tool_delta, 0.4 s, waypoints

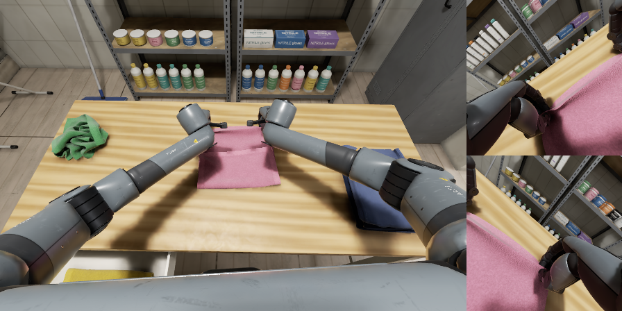R 117 670 544, 0 100 0, -5 0 100, 1, tips 19 44 119, 25 62 123, 6 62 122, -14 63 121. L -103 671 530, 1 100 0, 5 0 -100, 2, tips 19 -44 119, 25 -62 123, 6 -63 123, -14 -63 121. Base. Head -3 58. Camera 1487, 0 85 53, 100 0 0

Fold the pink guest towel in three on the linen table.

R499498504501500500499t501512495i499487496m500494499r500496500 L499505504500500500498t501487495i499513497m500507499r500505500 B500500500 E500499
